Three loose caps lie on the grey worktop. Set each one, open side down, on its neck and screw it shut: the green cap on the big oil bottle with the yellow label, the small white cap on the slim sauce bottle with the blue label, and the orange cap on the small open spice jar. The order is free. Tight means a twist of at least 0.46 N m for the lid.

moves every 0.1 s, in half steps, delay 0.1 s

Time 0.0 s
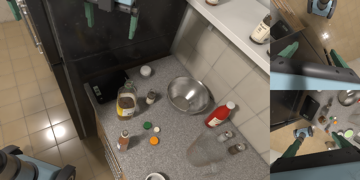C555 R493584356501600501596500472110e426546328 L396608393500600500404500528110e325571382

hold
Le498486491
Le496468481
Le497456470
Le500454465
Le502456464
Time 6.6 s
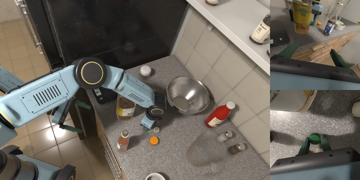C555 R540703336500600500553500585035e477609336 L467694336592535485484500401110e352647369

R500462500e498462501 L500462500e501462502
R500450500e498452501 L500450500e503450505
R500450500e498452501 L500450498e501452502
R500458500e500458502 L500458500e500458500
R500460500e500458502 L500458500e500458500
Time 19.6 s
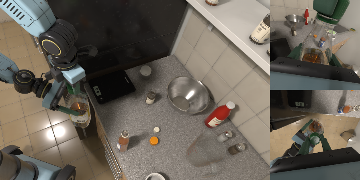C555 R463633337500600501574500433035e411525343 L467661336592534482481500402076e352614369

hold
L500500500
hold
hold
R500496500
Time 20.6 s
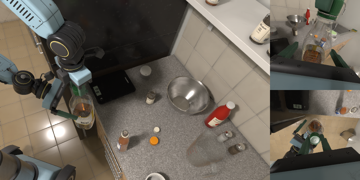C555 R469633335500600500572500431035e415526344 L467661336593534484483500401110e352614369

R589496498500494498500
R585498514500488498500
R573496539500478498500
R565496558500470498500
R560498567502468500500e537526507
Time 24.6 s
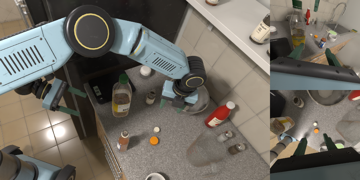C555 R552649331500600500597500478056e483563326 L467661336593534485484500401074e352614368

R500588500500500500500e500584510
R500574500e497572503
R498556501e498556501
R498536500e496534499
R500516500e496516499
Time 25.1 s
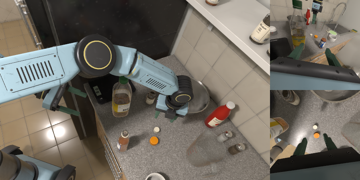C555 R552669331499600500598501478056e484583327 L467661336593534485484500401074e352614369

hold
hold
hold
R500504500 L500504500
R500516500e500514500 L500516500e498518500
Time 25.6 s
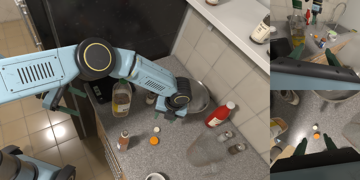C555 R552671331500600500598500478056e484585327 L467661336593534485484500401074e352614368

R500530500e500530500 L500530500e500534502
R500544500e500542500 L500546502e498546500
R500552500e500550498 L500552502e497552495
R500550500e500550498 L500550500e499550496
R500546498e500544500 L500544498e500544498
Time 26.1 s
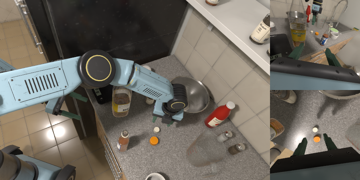C555 R552681331500600500597500478056e484594326 L467672336593534485484500401074e351624368

R500540500e500540500 L500540498e502540500
R500540500e500540500 L500542500e500540500
R500540500e500540500 L500540500e500540500
R500532500e500534502 L500532500e501532504
R500518500e499520504 L500516500e502518509
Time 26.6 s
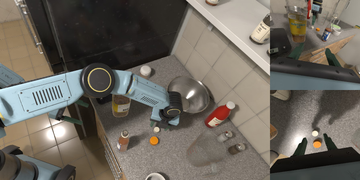C555 R552693331500600500597501478056e484606326 L467683336593534485484500401074e351636367

R500504500 Le501504504
hold
hold
hold
L500502500
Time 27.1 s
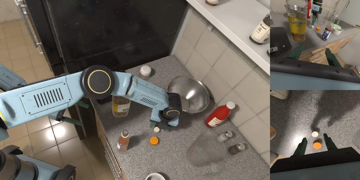C555 R552694331500600500598500478056e484608327 L467684336593534485484500401074e352638368

hold
hold
hold
hold
R500518502
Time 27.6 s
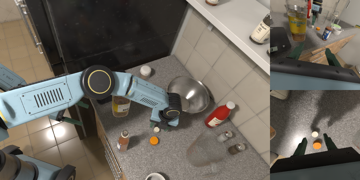C555 R552694331500600500597500478056e484608326 L467684336593534485484500401074e352638368

R501534504
R502540500499500498500e497542495
R500538500e499540496
R500528500e500530492
R500516500e501520494
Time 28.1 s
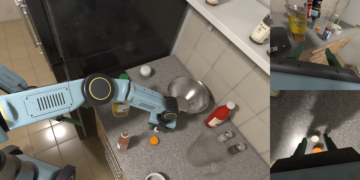C555 R552702332500600500598500478056e484616325 L467684336593534485484500401074e352638368

R500508498 L500500500
hold
R500500500
R500500500
R500500500500500500460
